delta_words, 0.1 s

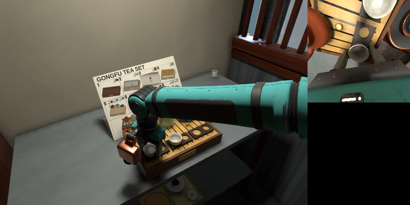R -46 547 475, 0 100 0, 85 0 -53, 63. Camera 1425, -3 57 82, 100 6 0

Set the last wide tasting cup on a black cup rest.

R right 6 up 25 away 2 tipaway 0
